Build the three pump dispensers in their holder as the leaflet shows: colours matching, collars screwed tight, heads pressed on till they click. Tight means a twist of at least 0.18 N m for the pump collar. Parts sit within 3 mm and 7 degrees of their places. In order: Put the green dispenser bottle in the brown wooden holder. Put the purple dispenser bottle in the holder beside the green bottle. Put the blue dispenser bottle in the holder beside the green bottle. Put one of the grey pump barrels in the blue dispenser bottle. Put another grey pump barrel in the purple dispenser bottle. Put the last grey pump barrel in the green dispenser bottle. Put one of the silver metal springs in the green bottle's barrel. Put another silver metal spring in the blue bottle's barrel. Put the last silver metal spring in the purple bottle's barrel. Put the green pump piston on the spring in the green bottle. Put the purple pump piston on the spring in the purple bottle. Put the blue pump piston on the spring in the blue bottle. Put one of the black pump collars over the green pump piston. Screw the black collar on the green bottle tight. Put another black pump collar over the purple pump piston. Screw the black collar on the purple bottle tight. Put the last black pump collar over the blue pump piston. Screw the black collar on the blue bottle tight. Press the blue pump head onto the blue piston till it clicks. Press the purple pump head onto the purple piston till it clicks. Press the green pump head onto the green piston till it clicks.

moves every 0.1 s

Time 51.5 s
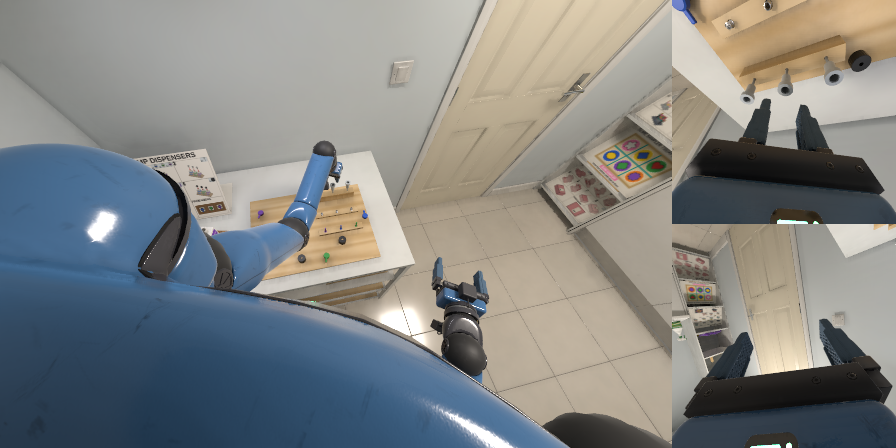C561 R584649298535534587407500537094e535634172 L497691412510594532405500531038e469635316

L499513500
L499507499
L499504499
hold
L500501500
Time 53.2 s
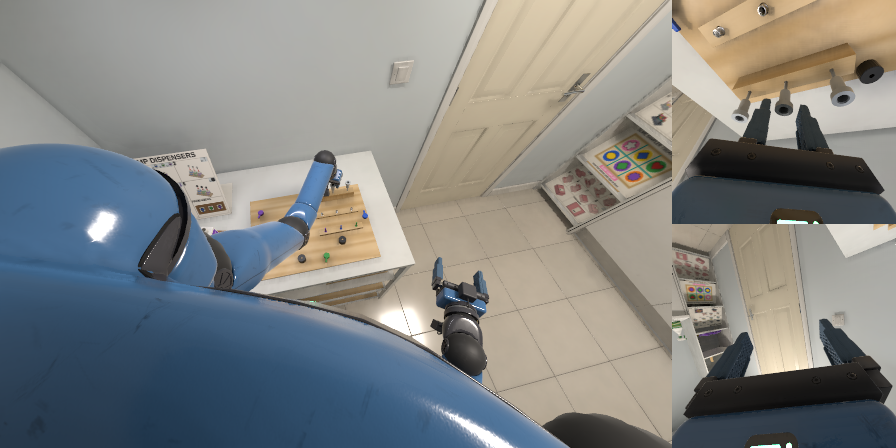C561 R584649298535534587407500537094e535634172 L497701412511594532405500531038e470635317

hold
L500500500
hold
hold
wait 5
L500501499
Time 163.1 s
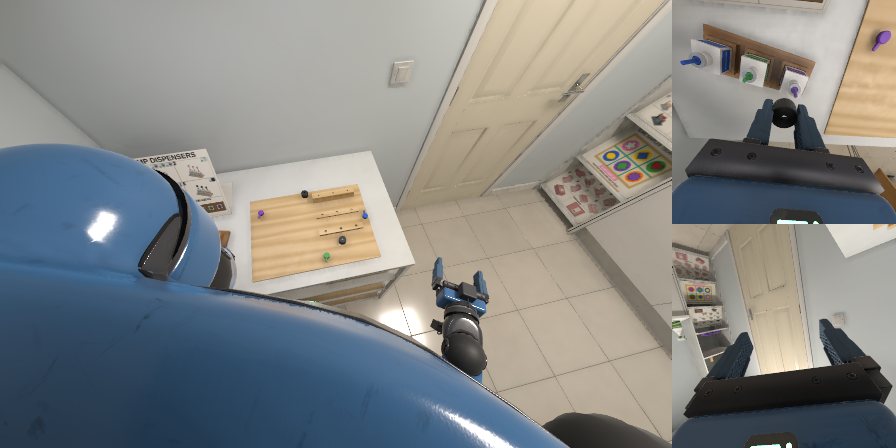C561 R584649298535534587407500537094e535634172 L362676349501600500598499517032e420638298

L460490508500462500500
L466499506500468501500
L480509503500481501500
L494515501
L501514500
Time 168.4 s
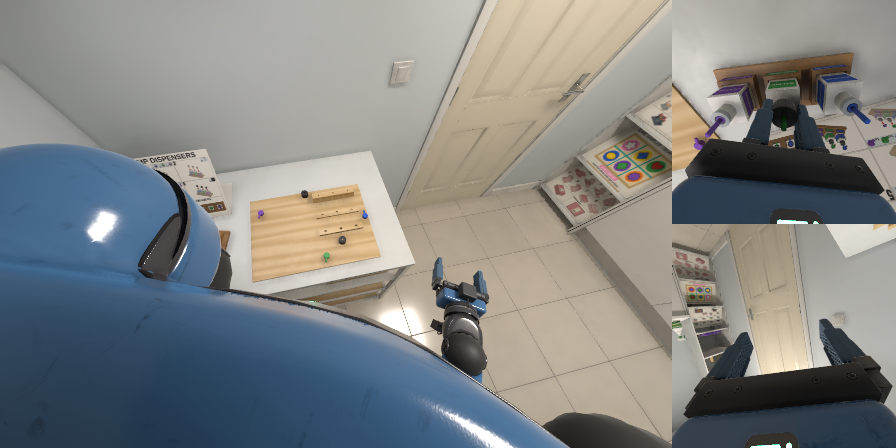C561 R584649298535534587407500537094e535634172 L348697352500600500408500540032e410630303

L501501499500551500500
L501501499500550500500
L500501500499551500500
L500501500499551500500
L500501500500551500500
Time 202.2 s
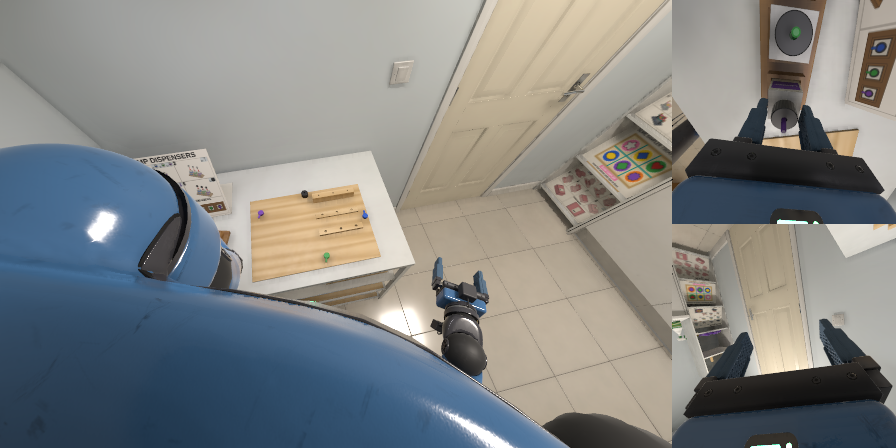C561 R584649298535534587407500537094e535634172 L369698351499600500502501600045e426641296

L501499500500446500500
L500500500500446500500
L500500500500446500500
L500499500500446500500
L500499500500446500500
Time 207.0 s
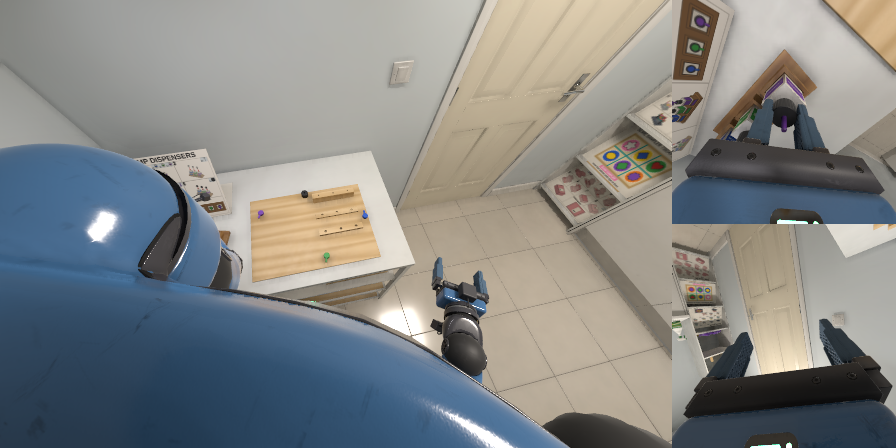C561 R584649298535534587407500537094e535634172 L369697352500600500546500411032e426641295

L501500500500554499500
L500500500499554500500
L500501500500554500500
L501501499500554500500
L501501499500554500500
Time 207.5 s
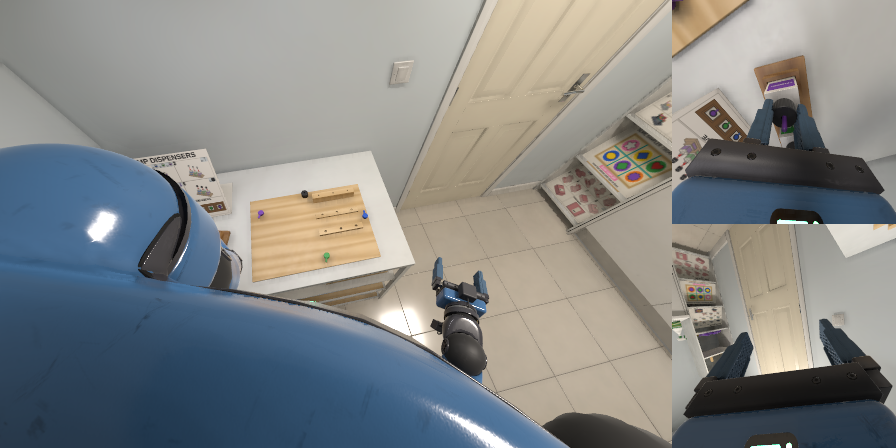C561 R584649298535534587407500537094e535634172 L369697352500600501448501415032e426641295

L501501500499554500500
L501501500499554500500
L501501499499554500500
L501501499500554500500
L500501499500554500500
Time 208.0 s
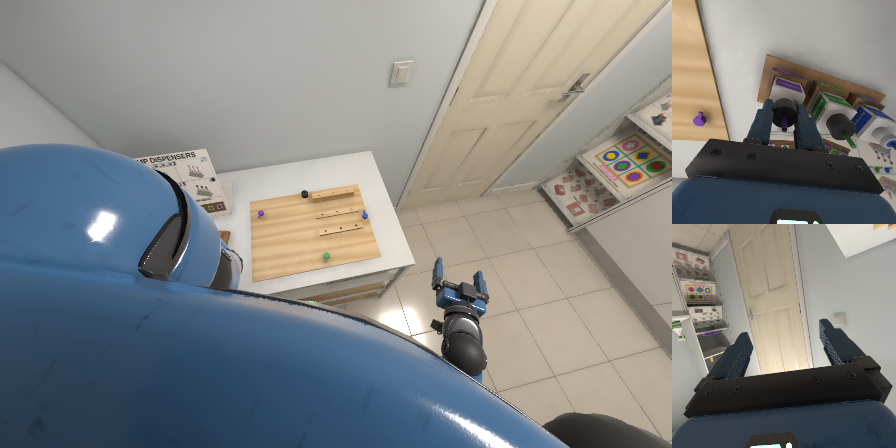C561 R584649298535534587407500537094e535634172 L369698352500600500400500501032e426642295

L500501499499554500500
L500501500499554500500
L500501500499553500500
L500501499500554500500
L500501499500554500500
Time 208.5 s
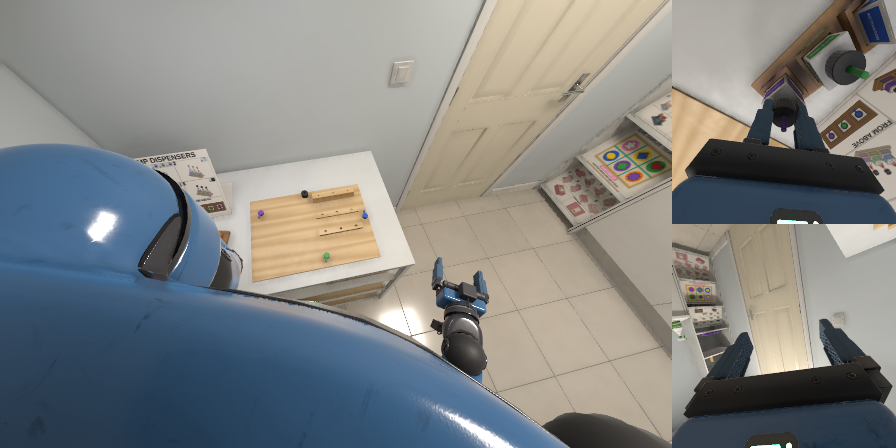C561 R584649298535534587407500537094e535634172 L369698352500600500440500580032e426641296

L500501499500554500500
L500501499500554500500
L500501499500554500500
L500501500499550500513
L500501500499531500500
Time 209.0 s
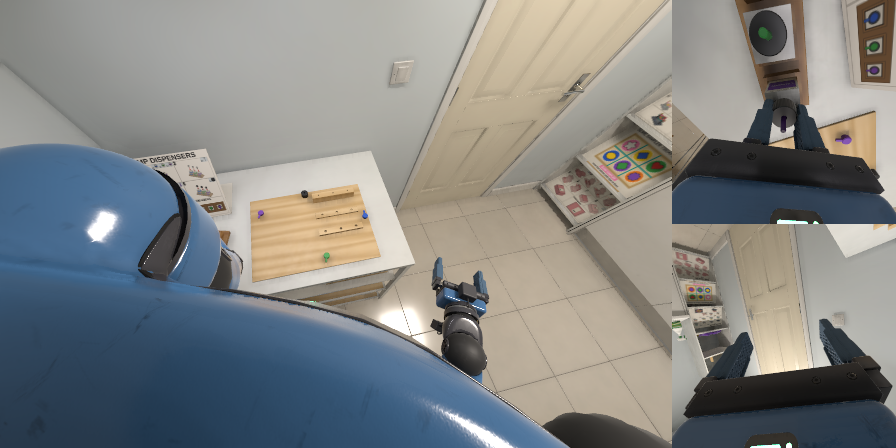C561 R584649298535534587407500537094e535634172 L369698351500600500545500589032e426641295

L500501499500511500500
hold
hold
hold
L500499501500496500500
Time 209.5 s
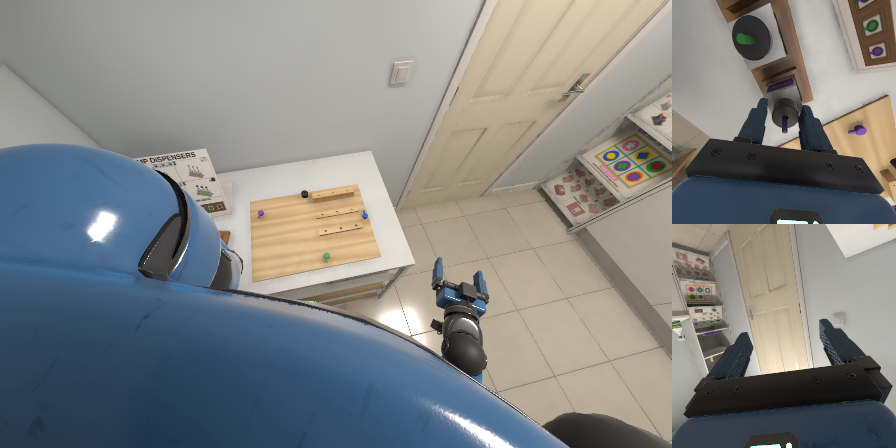C561 R584649298535534587407500537094e535634172 L369698351500600500553500585045e426642295

L500499501500478500500
L500500500500458500500
L500500500500449500500
L500500500500447500500
L500499500500447500500
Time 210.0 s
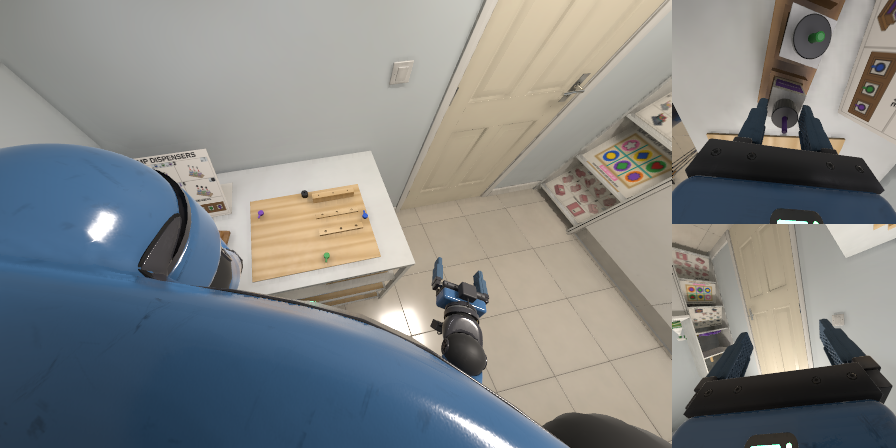C561 R584649298535534587407500537094e535634172 L369698351500600500483500599045e426641295

L500499500500447500500
L500499500500447500500
L500500500500448500500
L500500500500448500500
L500500499500447500500
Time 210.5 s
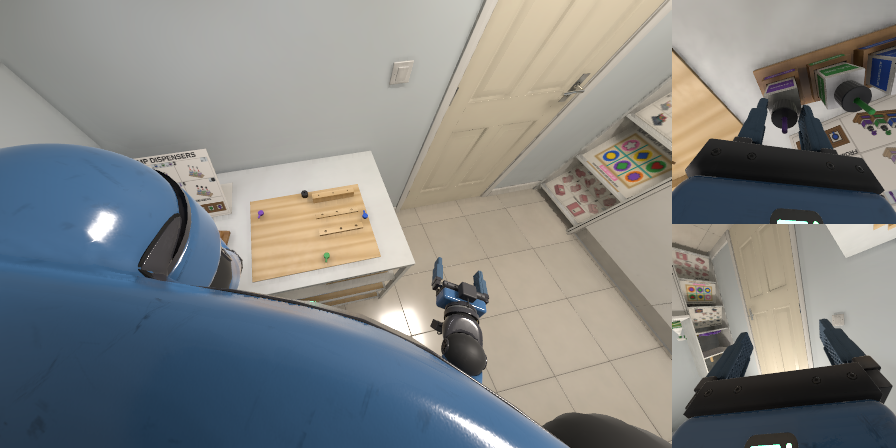C561 R584649298535534587407500537094e535634172 L369698351500600500408500538045e426641296

L500499499500447500500
L500500500500448500500
L500500500500448500500
L501500500500447500500
L501499500500447500500
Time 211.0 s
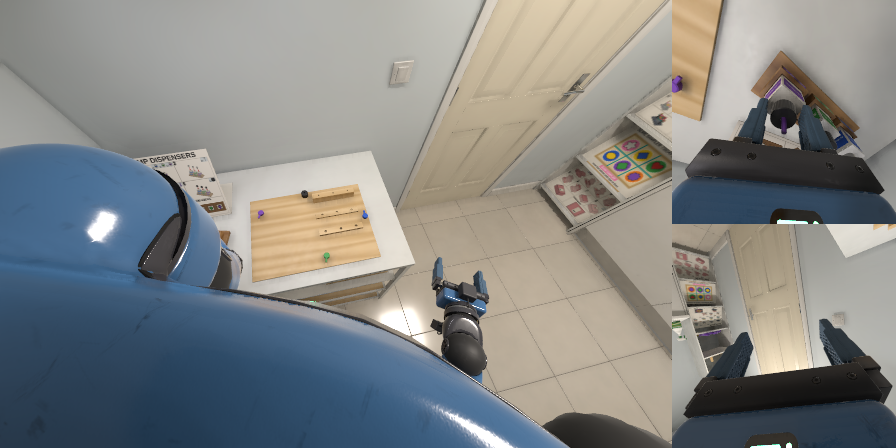C561 R584649298535534587407500537094e535634172 L369698351500600500418500443045e426641295

L500499500500447500500
L500500500500447500500
L500500500500447500500
L500500500501447500500
L500499500501447500500
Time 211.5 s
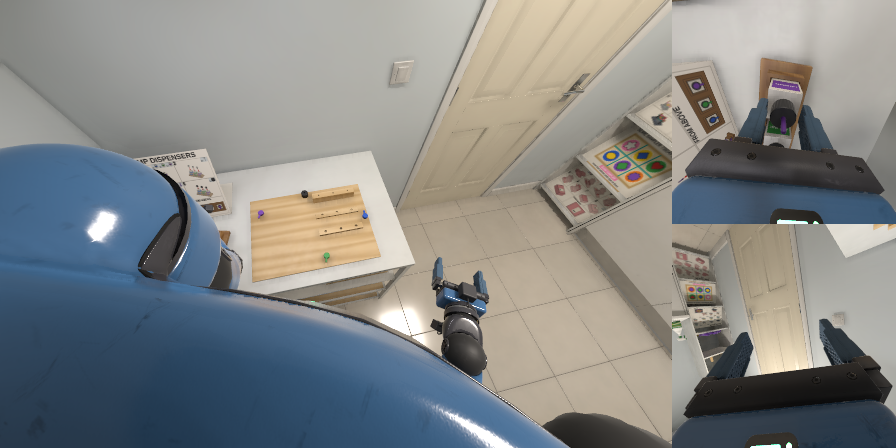C561 R584649298535534587407500537094e535634172 L369698351500600500495500400045e426642295

L500499500500447500500
L500500500500448500500
L500500500500448500500
L500500500500447500500
L500499500500447500500
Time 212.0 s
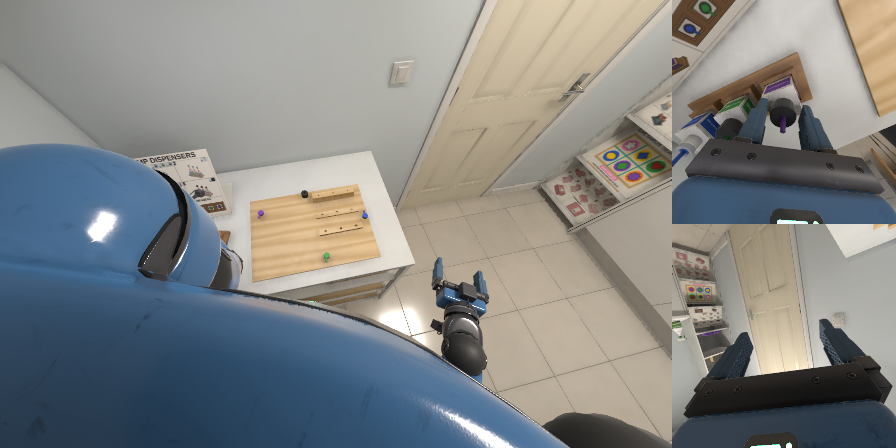C561 R584649298535534587407500537094e535634172 L369698351500600500587500451045e426642295

L500500500500451500500
L500500500500470500500
L500499500500490500500
hold
L500500500500500500495
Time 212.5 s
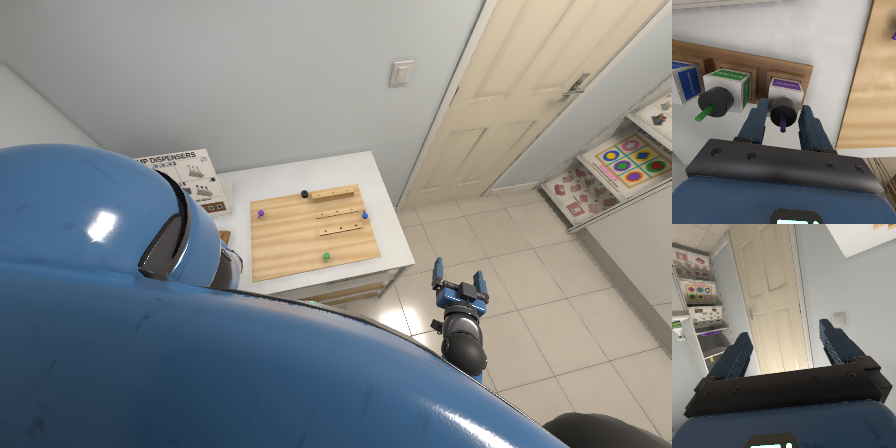C561 R584649298535534587407500537094e535634172 L369698351500600500600500496045e426641295

hold
hold
hold
L500500500500500500495
hold
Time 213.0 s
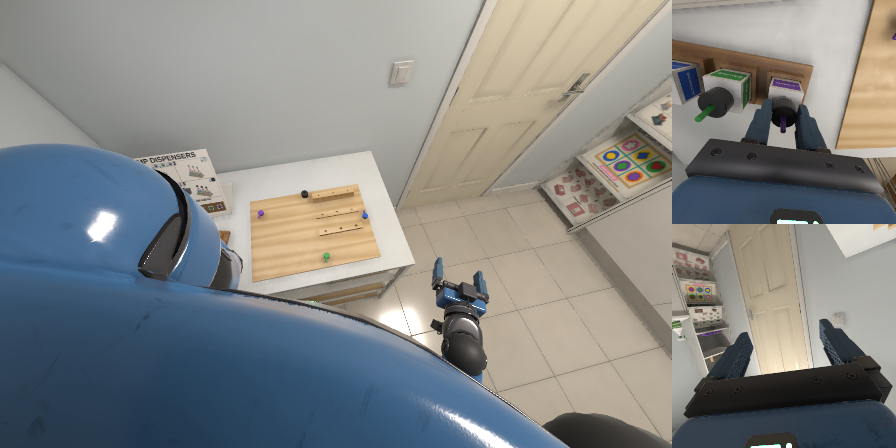C561 R584649298535534587407500537094e535634172 L369698351500600500600500496035e426641295

L500499500500500500495
hold
L500500500500500500495
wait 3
L500500499500521500500
L500500499500543500500
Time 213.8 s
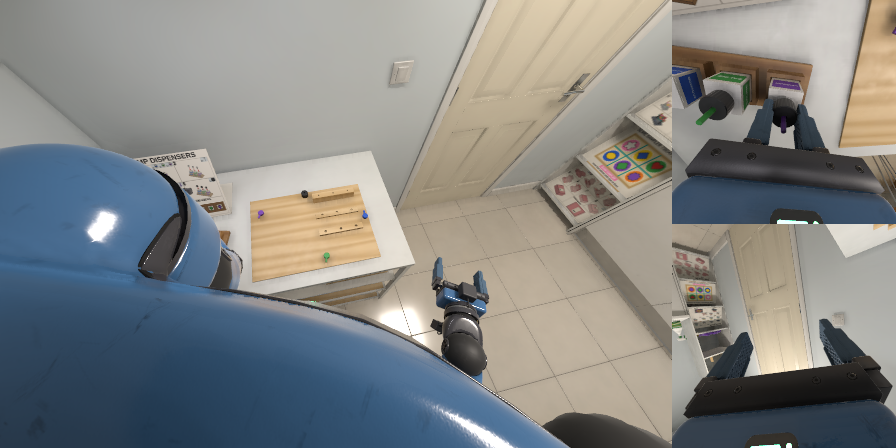C561 R584649298535534587407500537094e535634172 L369698351500600500599500483032e426641295

L500500500500549500500
L500500500500550500500
L500500500500550500500
L500500500500550500500
L500500500500550500500
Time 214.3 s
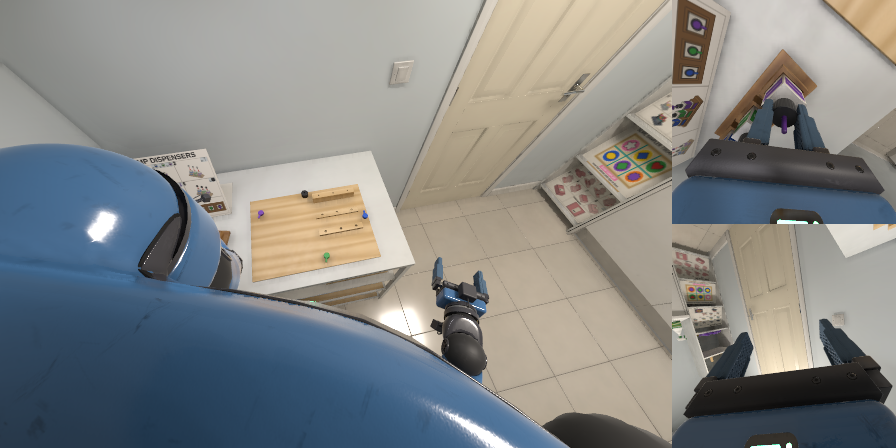C561 R584649298535534587407500537094e535634172 L369698351500600500552500415032e426641295

L500500500500550500500
L501500500500550500500
L501500500500549499500
L501500500500550499500
L501500500500550500500
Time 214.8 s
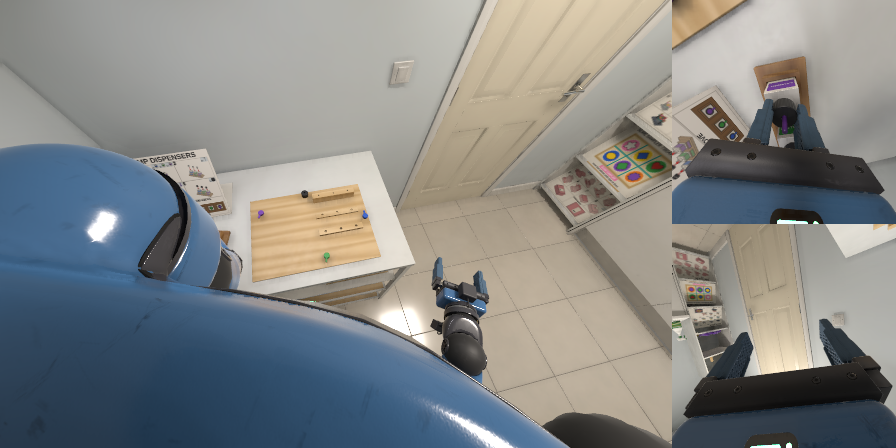C561 R584649298535534587407500537094e535634172 L369698351500600500452500412032e426641295

L501500500500550500500
L501500500499550500500
L501500500499550499500
L501500500500550499500
L501500500500550499500
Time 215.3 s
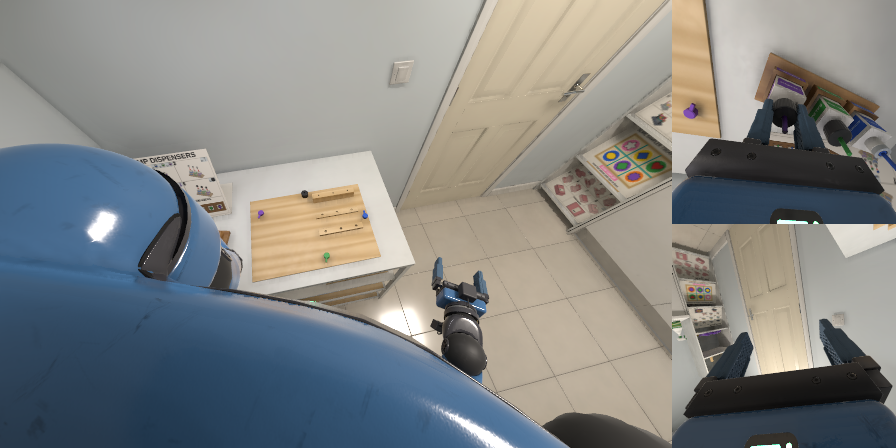C561 R584649298535534587407500537094e535634172 L369698351500600500401500488032e426641296

L501500500500549500500
L501500500500550500500
L501500500500550499500
L500500500500550499500
L500500499500550500500
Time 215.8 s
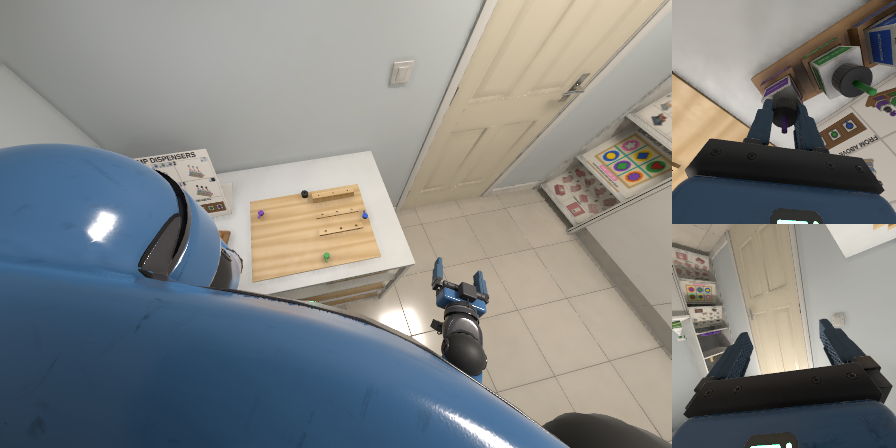C561 R584649298535534587407500537094e535634172 L369698352500600500433500574032e426641296

L501500499500550500500
L501501499500546500500
L501501499499529500500
L500500500
L500500500500503500500
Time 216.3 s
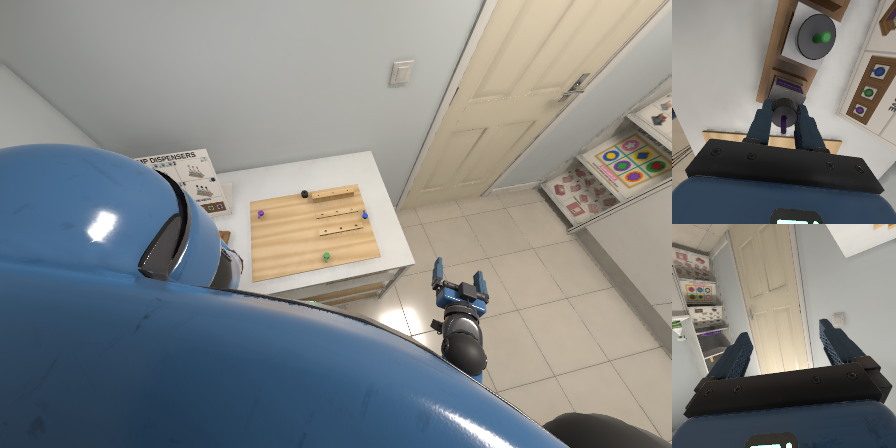C561 R584649298535534587407500537094e535634172 L369699351499600500488500599033e426642295

hold
hold
L500500500500501500515
hold
hold
hold
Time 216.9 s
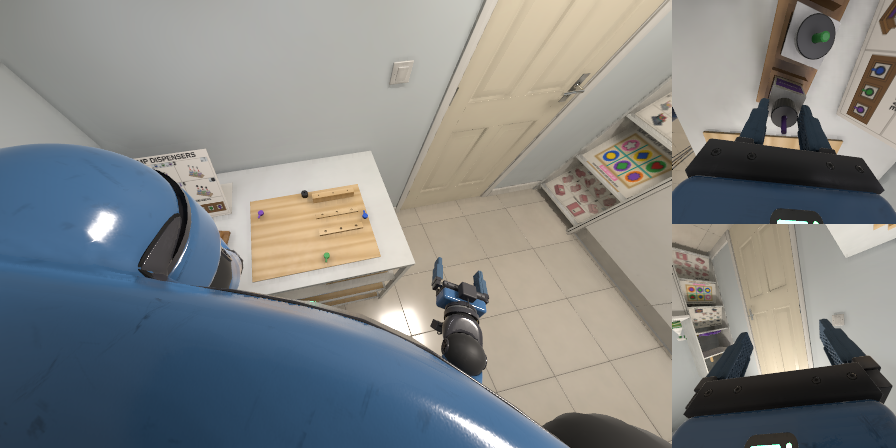C561 R584649298535534587407500537094e535634172 L369699351500600500490500599047e426642295

hold
hold
L500498500
L500488500
L502477500500499500500
L508474505500496500500
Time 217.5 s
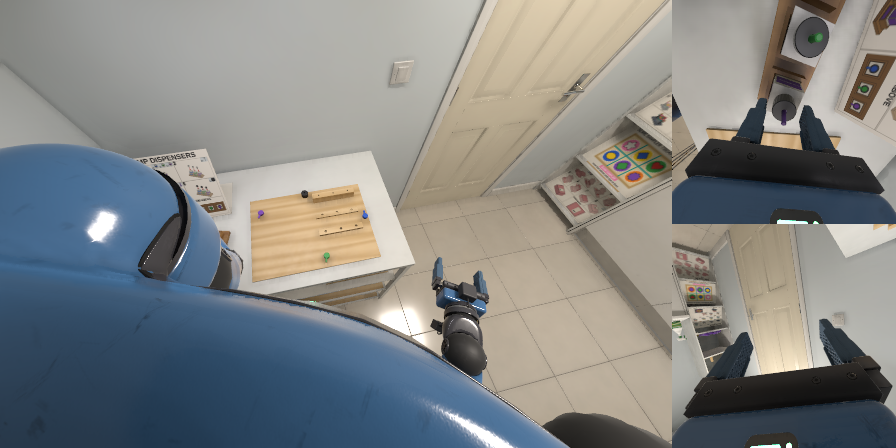C561 R584649298535534587407500537094e535634172 L369693351499600500489500599047e426642295

L517478511500492500500
L526487518500487500500
L532496522500483499500
L535499524500482499500
L535500524500482500500
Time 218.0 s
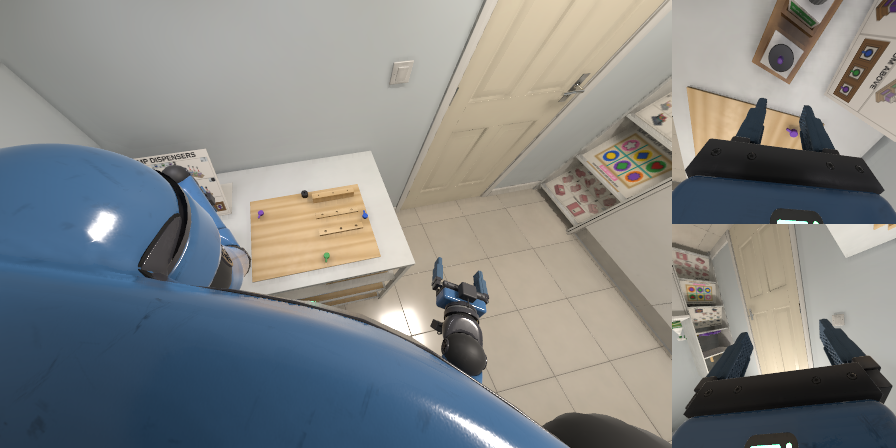C561 R584649298535534587407500537094e535634172 L382687360500600500468500595047e431642298

L535500523500482500500
L535500523500481500500
L535500524500482500500
L535500524500482499500
L535500524500482499500
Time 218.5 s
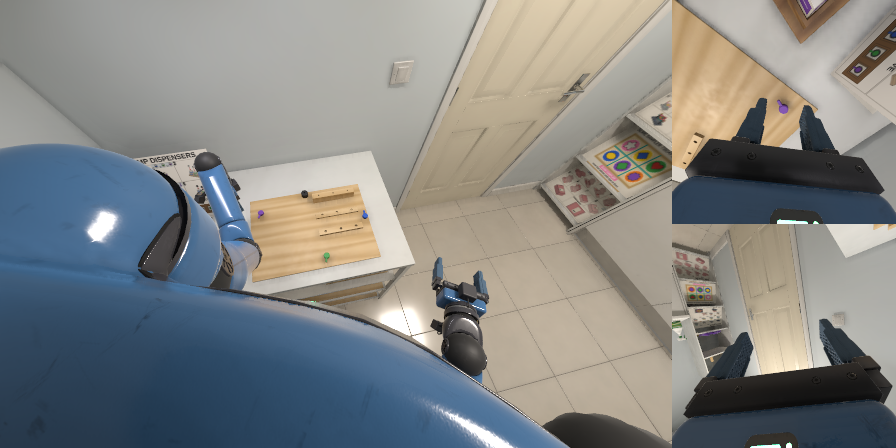C561 R584649298535534587407500537094e535634172 L401688373499600499437500578047e438642304

L535500523501482500500
L535500523501482500500
L535499523500481500500
L535499524500482500500
L535500524500482499500
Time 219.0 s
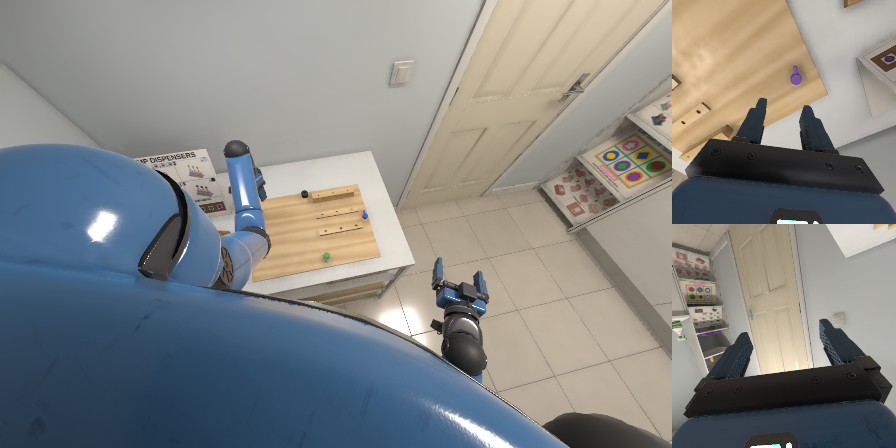C561 R584649298535534587407500537094e535634172 L423688387499600499413500549047e444639311

L534499524501482499500
L534500523501482500500
L535500523500482500500
L535499523500482500500
L535499524501482500500
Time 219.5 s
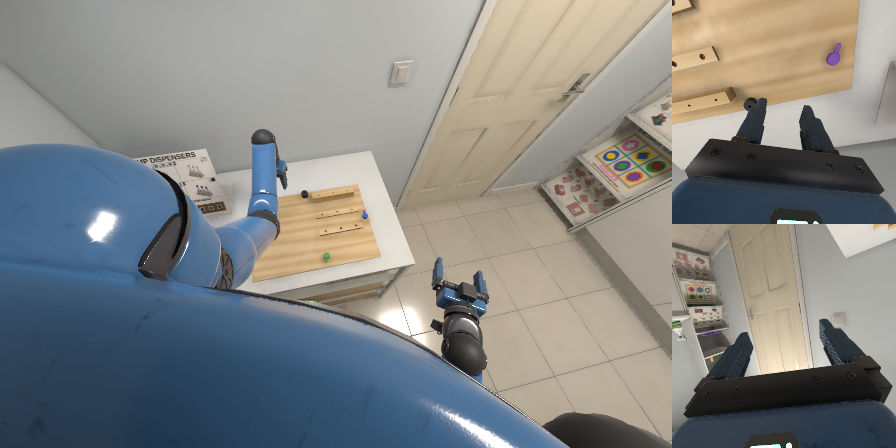C561 R584649298535534587407500537094e535634172 L440688399499600499402500519047e450633321

L535500523501482499500
L534499523500482499500
L532499522500483500500
L526499517501486500500
L518500512501490500500
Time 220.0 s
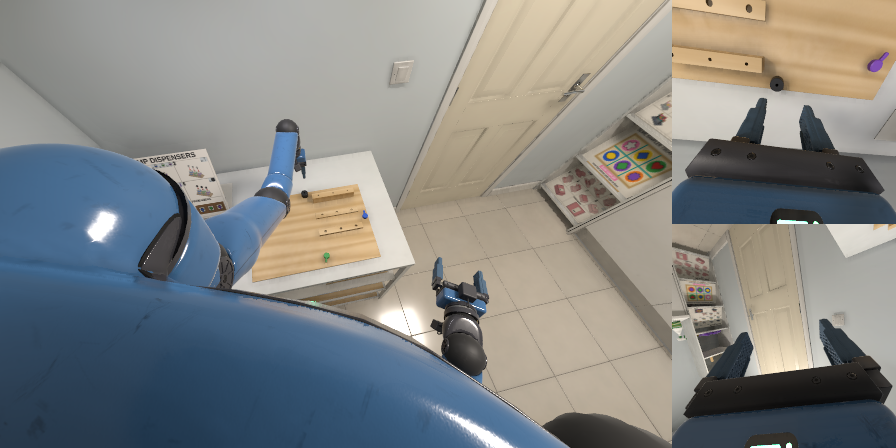C561 R584649298535534587407500537094e535634172 L459688411499600499401499486047e458623333

L509499506
hold
L500499500500500499500
hold
hold
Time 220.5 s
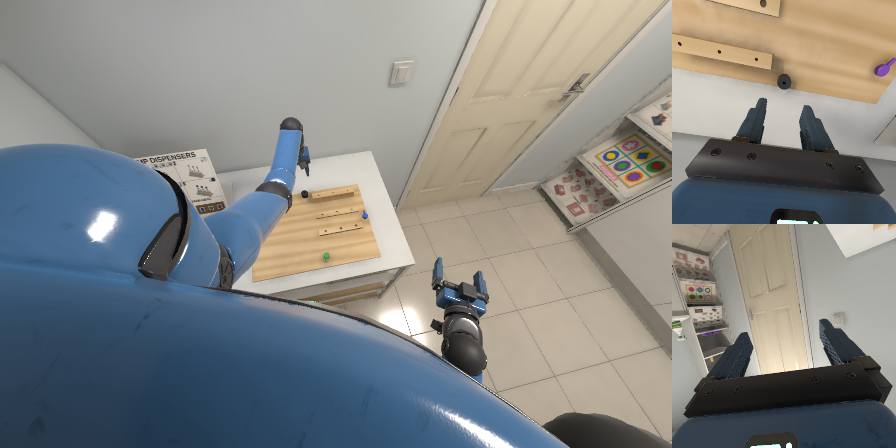C561 R584649298535534587407500537094e535634172 L462687414500600500402500480047e459621335

L500501499
R500504500e500504500 L500505499e500505500
R500511500e500512500 L500511500e500512500
R500519500e500518500 L500518500e500518500
R500524500e500520500 L500524500e500519501
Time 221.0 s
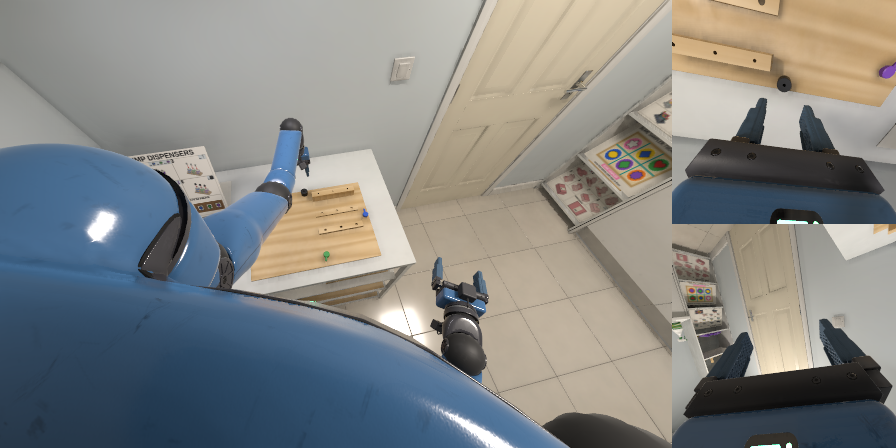C561 R584649298535534587407500537094e535634172 L462688414500600500402500480047e459621335

R500523500e500520499 L500524500e500519501
R500522500e500520500 L500521501e500520500
R500520499e500520500 L500520500e500520500
R500519499e500520500 L500519500e500520500
R500519500e500520500 L500519500e500520500
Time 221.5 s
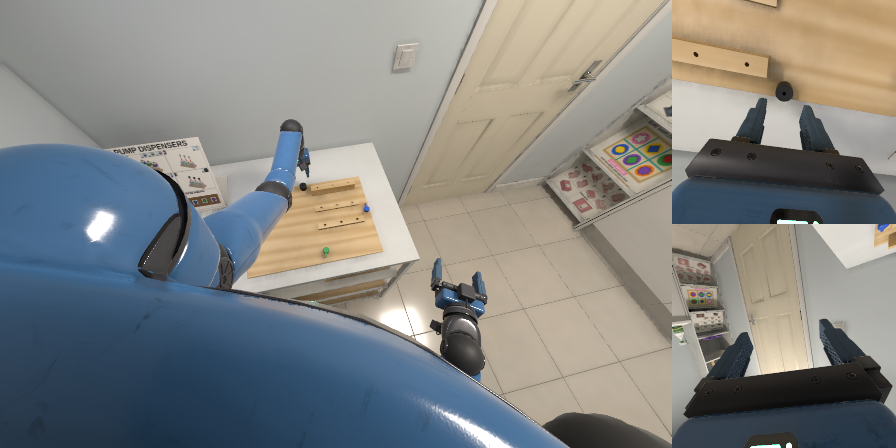C561 R584650298535534587407500537094e535634172 L462689414500600500402500480047e459620335

R500518500e500520500 L500517500e500521499
R500511500e500519500 L500512500e500520499
R500504500
hold
L500499499
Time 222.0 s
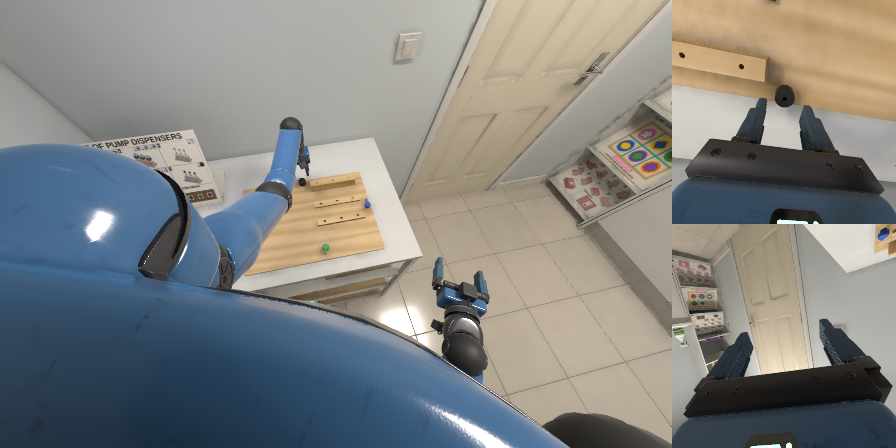C561 R584648298535534587407500537094e535634172 L462687414500600500402500480047e459621334

hold
hold
L500507500
L499513500
L499513500
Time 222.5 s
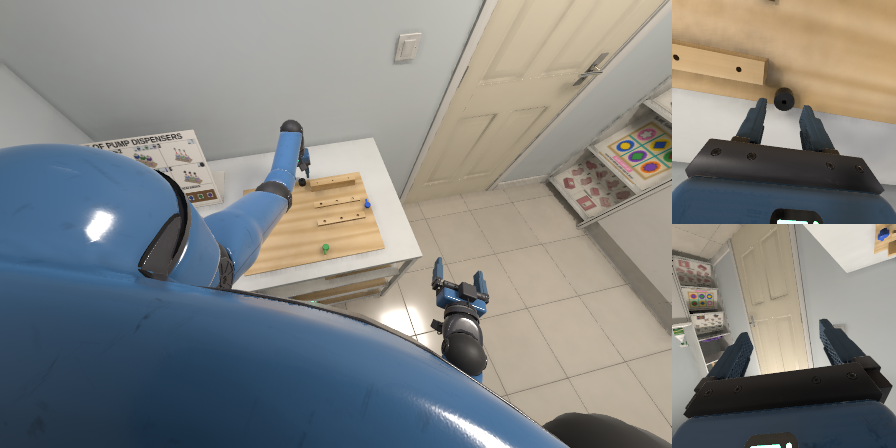C561 R584649298535534587407500537094e535634172 L462690414500600500402500480047e459620335

L500509500
L500506500
L500503500
L500502500
hold
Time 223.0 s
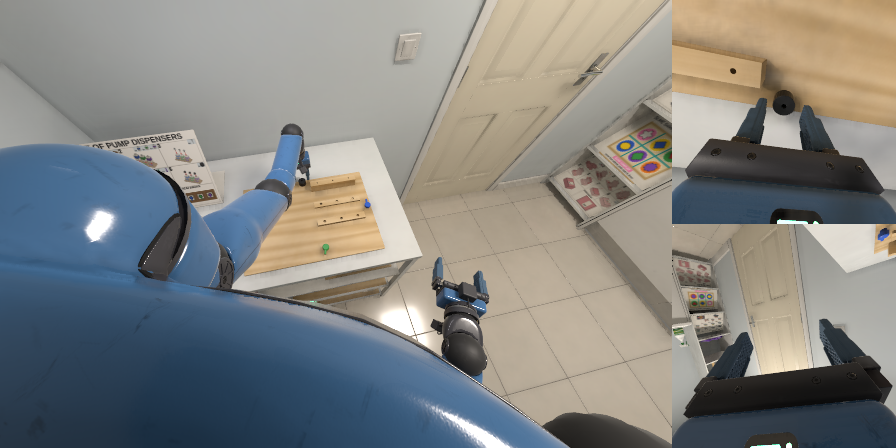C561 R584649298535534587407500537094e535634172 L462694414500600500402500480047e459620336

hold
L500500500
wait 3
L500507499
L500513498
L500514499
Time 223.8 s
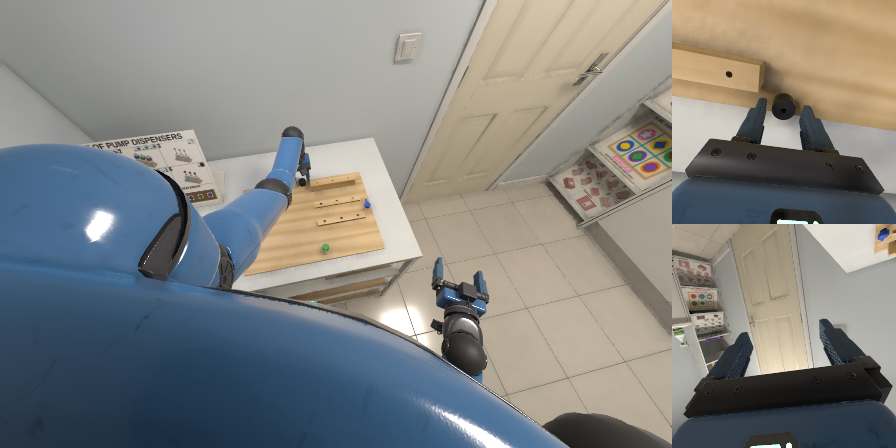C561 R584649298535534587407500537094e535634172 L462697413500600500402500480047e459619336

L500512500
L500508500
L500505500
L500502500
hold
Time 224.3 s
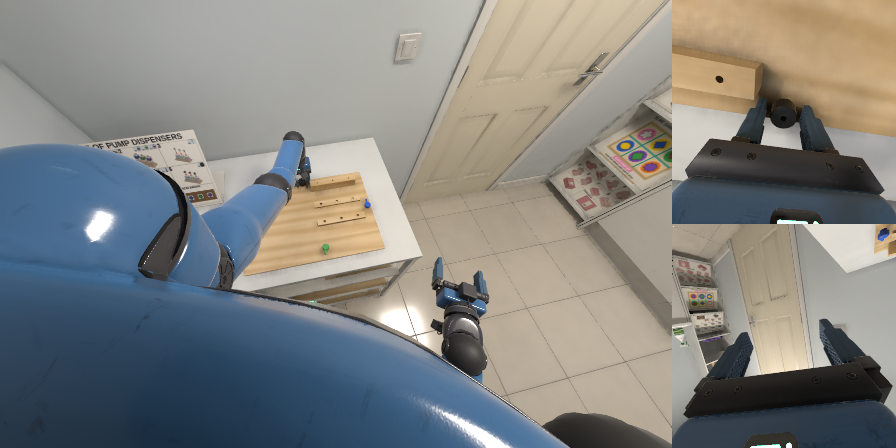C561 R584649298535534587407500537094e535634172 L462701414500600500402500480047e459617338

L500500500500500501460
L500500500500500501460
L500500500500500500460
hold
hold
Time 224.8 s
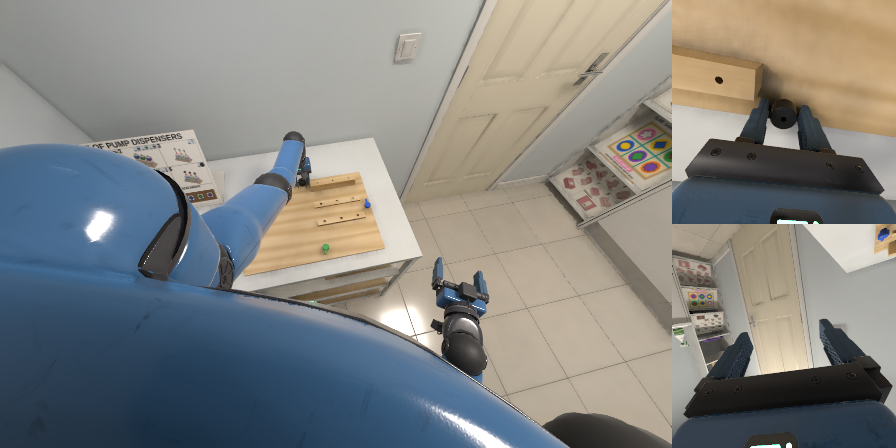C561 R584649298535534587407500537094e535634172 L462701414500600500402500480035e459616338

L500499500500500500465
hold
hold
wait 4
L500488500
L497476499500498500500
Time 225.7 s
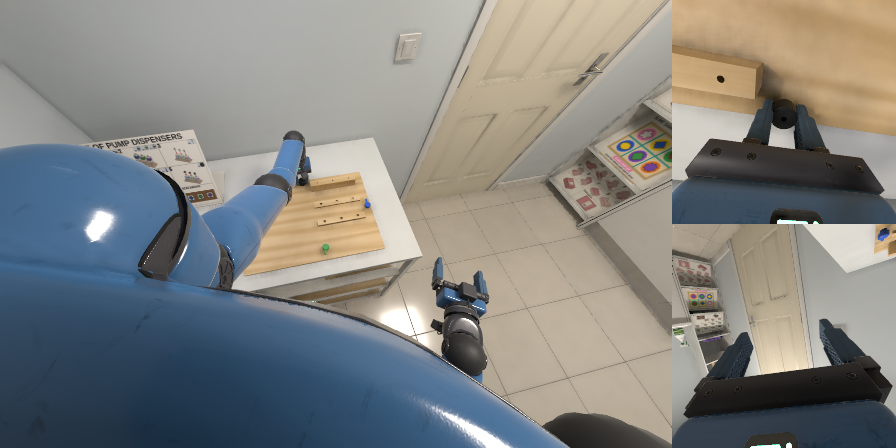C561 R584649298535534587407500537094e535634172 L462699414500600500402500480032e459618337

L484474492500488500500
L470476485500476500500
L460480481500469500500
L455484479499466500500
L453486478499464500500
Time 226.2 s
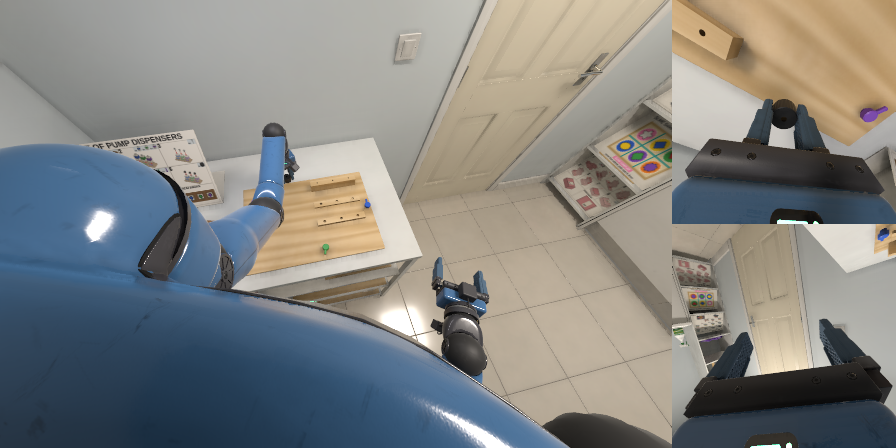C561 R584649298535534587407500537094e535634172 L446687406500600500420500440032e451629326

L453486479500464500500
L454486479500464500500
L454485479499464500500
L454485479499465500500
L454485480500465500500
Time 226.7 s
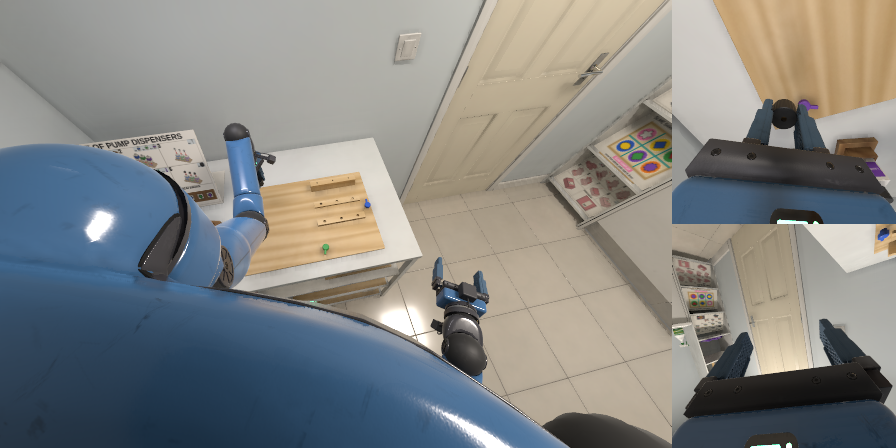C561 R584649298535534587407500537094e535634172 L420678395500600500477500403032e441633319

L455486479500465500500
L455486479499464500500
L455486480500465501500
L454485480501465501500
L454485479501465501500
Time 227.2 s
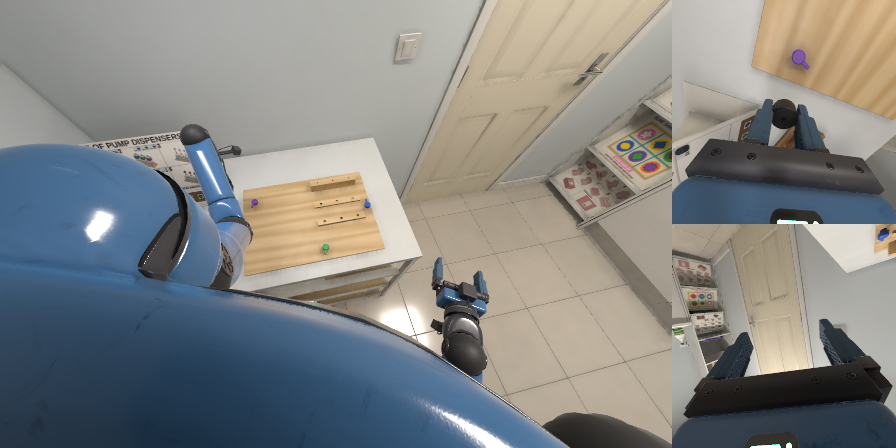C561 R584649298535534587407500537094e535634172 L395671383500600501543501410032e430633315

L454485480502465501500
L454485480503465501500
L454485480503465501500
L454485480503465501500
L454485480503464501500
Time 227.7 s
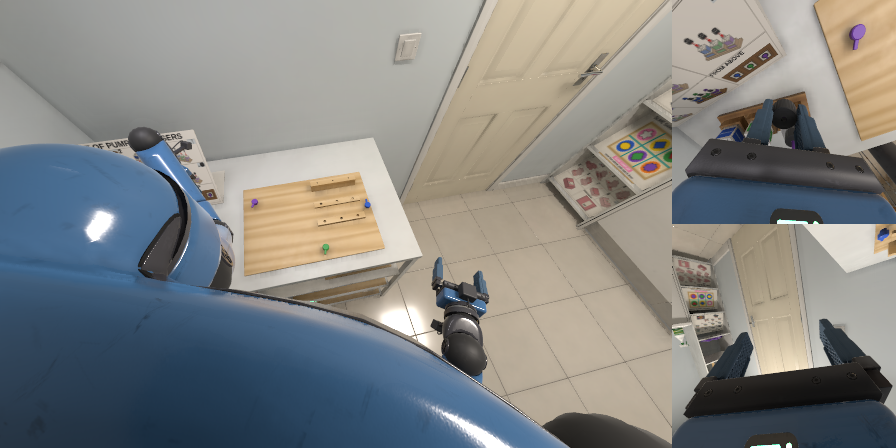C561 R584649298535534587407500537094e535634172 L369662372497600505590505457032e419631311

L454485480501464500500
L455485479499465498500
L455485479499465497500
L455485479499465497500
L455485479498465497500
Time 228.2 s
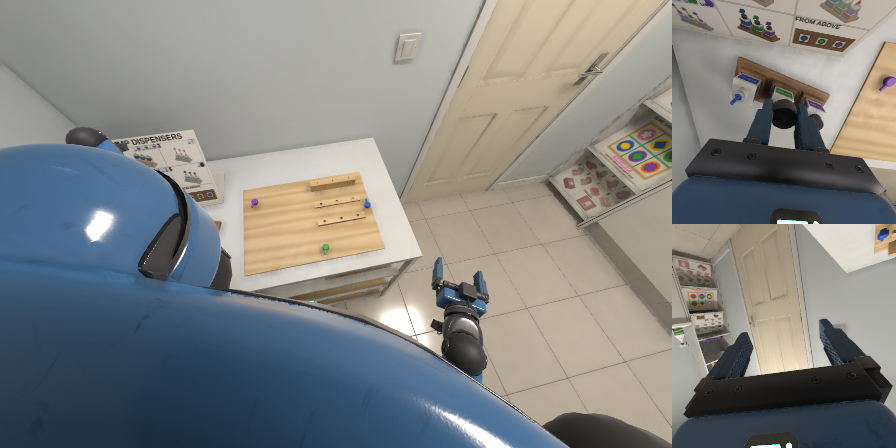C561 R584649298535534587407500537094e535634172 L344654361498600503597501524032e403620310

L456486479498466498500
L462495482499470499500
L471505487500477500500
L484512493500487500500
L496514498
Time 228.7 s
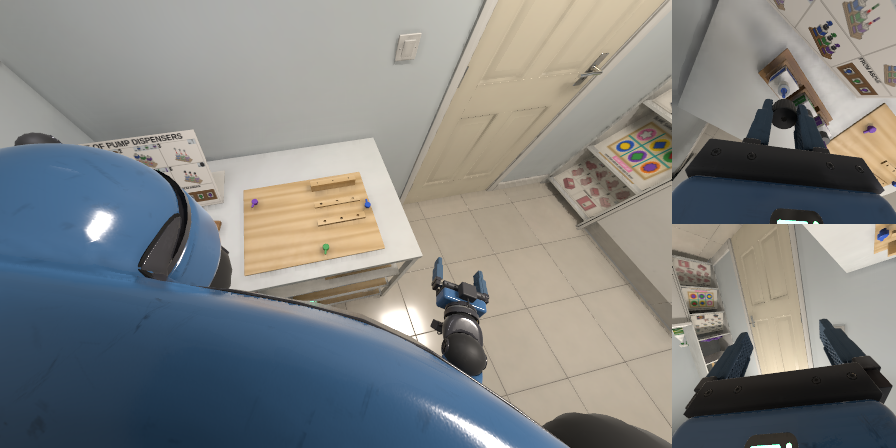C561 R584649298535534587407500537094e535634172 L326654353501600500575499566032e391609309

L501512500
L501508500
L500503500
L500501500
hold
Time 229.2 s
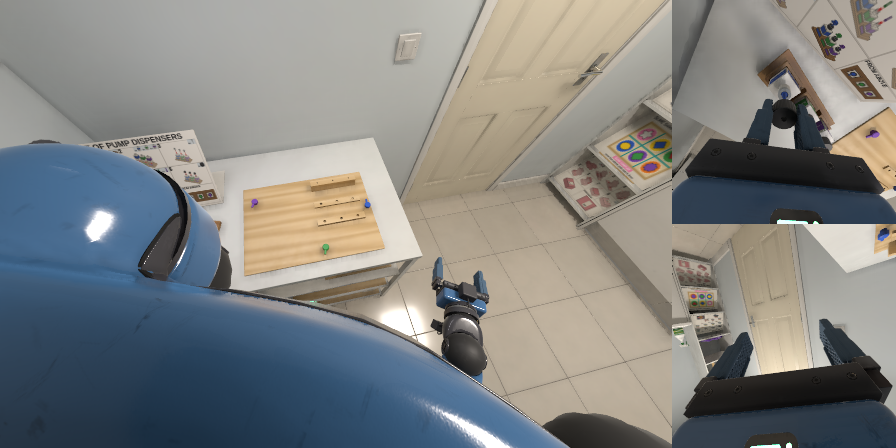C561 R584649298535534587407500537094e535634172 L326658352501600500575499567032e392610308

hold
hold
L500500500
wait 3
L500505500
L501510500
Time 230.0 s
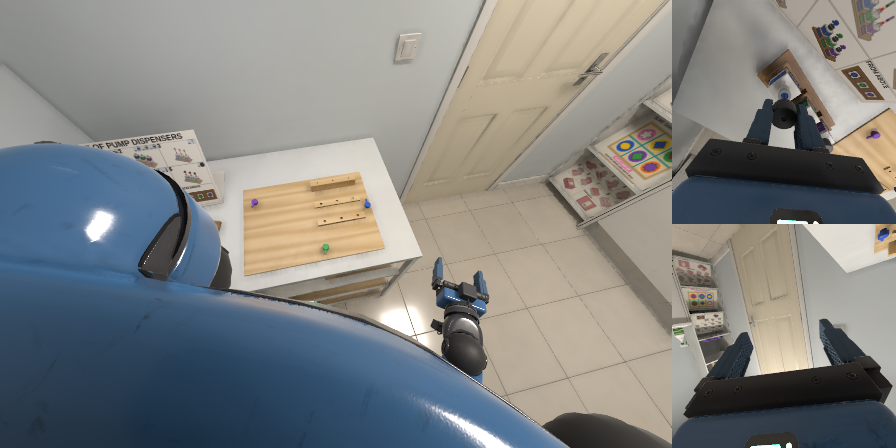C561 R584649298535534587407500537094e535634172 L326660352501600500575499567032e392610308

L501513500500500501500
L500513501
L501514500
L500514500
L500515500
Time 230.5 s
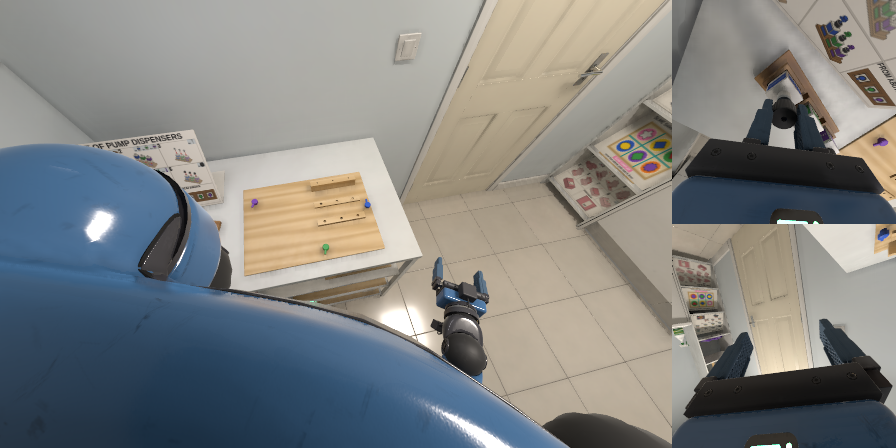C561 R584649298535534587407500537094e535634172 L326667353500600500575500567032e393611308

L500514500
L501514500
L500513500
L500509500
L500505500
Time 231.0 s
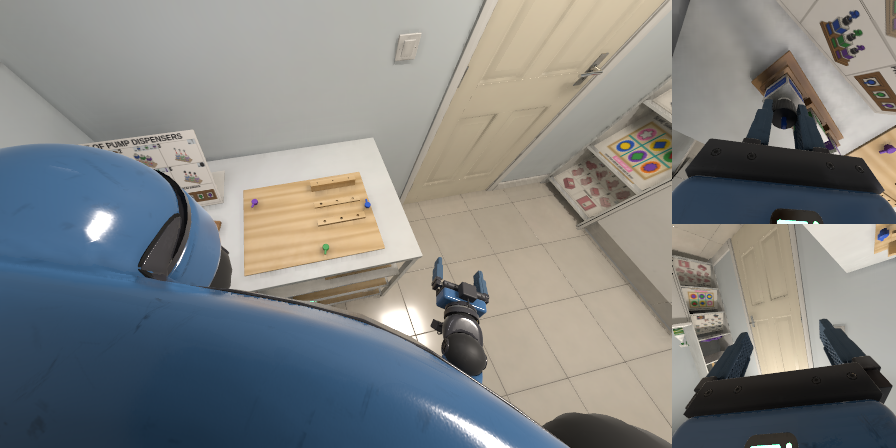C561 R584649298535534587407500537094e535634172 L326674353500600500575500567032e393611308

L500503500
hold
hold
L500501500500522500505
L500501500500543500500
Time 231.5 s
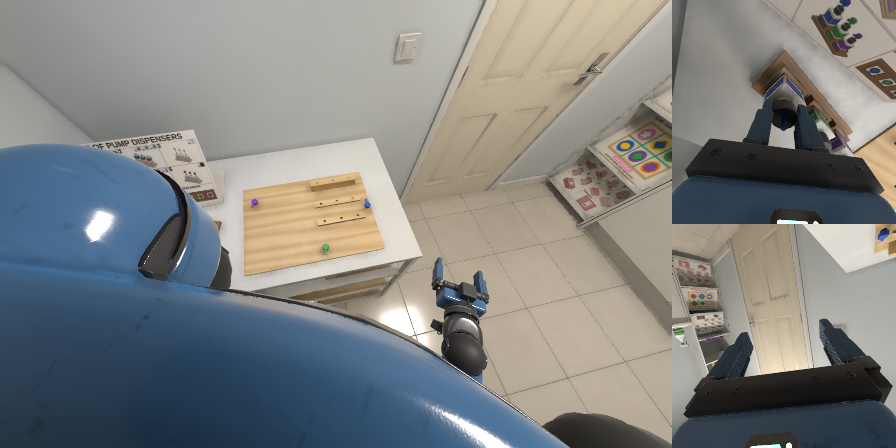C561 R584649298535534587407500537094e535634172 L326674353500600500583500556032e393611308

L500501500500550500500
L500501500500551500500
L500501500500551500500
L500501500500551500500
L500501500500551499500
